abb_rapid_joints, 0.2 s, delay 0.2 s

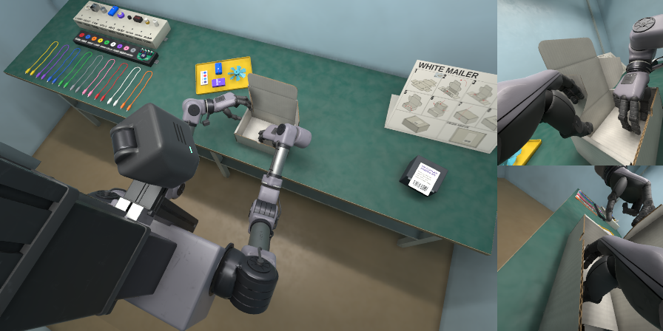R joints 33 -12 76 34 -92 -67, 581 -36 23, 5 17 -98, 20 97 17, 48, tips 11 17 124, 23 79 125, 5 80 125, -11 40 66, -27 38 59. L joints 27 2 94 57 -70 -29, 630 94 141, 21 -59 -78, -66 50 -56, 49, tips 15 -15 125, 23 -79 125, 5 -78 125, -11 -40 66, -27 -38 59. Torso joints 470. Base. Camera 81 -269 1109, 31 23 -92, 39 -91 -10
T_ROB_R: MoveAbsJ [32.7,-12.1,76.2,34.1,-92.5,-66.7], vmax, fine, tool0;
T_ROB_R: g_MoveTo 47.9;
T_ROB_R: Set_thumb [10.6,16.6,124.3];
T_ROB_R: Set_index [23.4,79.2,125.0];
T_ROB_R: Set_middle [5.0,79.9,125.4];
T_ROB_R: Set_ring [-11.3,40.2,65.7];
T_ROB_R: Set_little [-27.1,37.8,59.2];
T_ROB_L: MoveAbsJ [26.8,1.9,94.3,57.1,-70.1,-29.3], vmax, fine, tool0;
T_ROB_L: g_MoveTo 48.9;
T_ROB_L: Set_thumb [15.0,-14.9,124.7];
T_ROB_L: Set_index [23.4,-79.4,125.4];
T_ROB_L: Set_middle [5.0,-78.3,125.2];
T_ROB_L: Set_ring [-11.3,-40.5,66.4];
T_ROB_L: Set_little [-27.1,-37.8,59.3];
Set_torso [469.5];
Set_base [0.0,0.0,0.0];

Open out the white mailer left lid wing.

T_ROB_R: MoveAbsJ [31.8,-11.1,75.4,36.1,-91.4,-68.1], vmax, fine, tool0;
T_ROB_R: g_MoveTo 65.7;
T_ROB_R: Set_thumb [7.9,-1.5,123.5];
T_ROB_R: Set_index [23.6,79.5,125.1];
T_ROB_R: Set_ring [-11.3,40.3,65.6];
T_ROB_R: Set_little [-27.4,37.7,59.2];
T_ROB_L: MoveAbsJ [29.3,7.6,94.1,61.3,-76.8,-29.8], vmax, fine, tool0;
T_ROB_L: g_MoveTo 50.0;
T_ROB_L: Set_thumb [15.7,-14.9,124.8];
T_ROB_L: Set_index [23.5,-78.8,125.4];
T_ROB_L: Set_middle [5.0,-79.7,125.4];
T_ROB_L: Set_ring [-11.3,-40.5,66.3];
T_ROB_L: Set_little [-27.2,-38.0,59.0];
Set_torso [468.7];
Set_base [-0.1,-0.1,0.0];
